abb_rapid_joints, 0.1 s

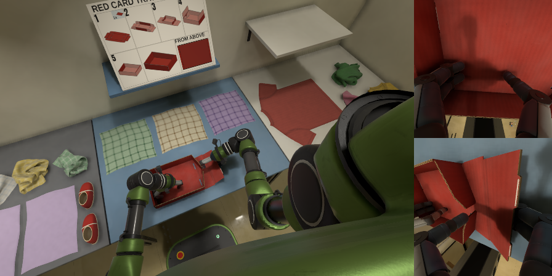R joints 22 0 74 65 -102 69, 422 -182 33, 2 50 -87, -3 -87 -50, 46, tips 0 -32 130, 12 31 131, -12 31 131. L joints -21 -6 90 39 -73 100, 394 30 18, 1 0 -100, -4 -100 0, 68, tips 0 45 145, 12 -40 145, -12 -41 145. Torso joints 750. Base. Camera 92 -28 939, 46 -21 -86, -41 -91 0
T_ROB_R: MoveAbsJ [21.8,0.4,74.5,65.0,-102.4,68.7], vmax, fine, tool0;
T_ROB_R: g_MoveTo 46.1;
T_ROB_R: Set_thumb [0.0,-31.9,129.6];
T_ROB_R: Set_index [11.5,31.3,130.8];
T_ROB_R: Set_middle [-11.5,31.3,131.0];
T_ROB_L: MoveAbsJ [-21.0,-5.5,89.5,39.3,-73.2,100.3], vmax, fine, tool0;
T_ROB_L: g_MoveTo 68.2;
T_ROB_L: Set_thumb [0.0,45.0,144.5];
T_ROB_L: Set_index [11.5,-40.0,145.3];
T_ROB_L: Set_middle [-11.5,-40.7,145.2];
Set_torso [749.8];
Set_base [0.0,0.0,0.0];

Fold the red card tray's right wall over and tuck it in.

T_ROB_R: MoveAbsJ [21.6,-0.1,76.5,65.3,-102.8,70.2], vmax, fine, tool0;
T_ROB_R: g_MoveTo 44.6;
T_ROB_R: Set_thumb [0.0,-31.8,128.9];
T_ROB_R: Set_index [11.5,29.5,130.7];
T_ROB_R: Set_middle [-11.5,29.6,130.7];
T_ROB_L: MoveAbsJ [-21.2,-5.4,88.2,39.2,-72.4,100.0], vmax, fine, tool0;
T_ROB_L: g_MoveTo 71.3;
T_ROB_L: Set_thumb [0.0,48.0,144.5];
T_ROB_L: Set_index [11.5,-41.5,145.7];
T_ROB_L: Set_middle [-11.5,-39.8,145.9];
Set_base [-0.1,0.0,0.0];
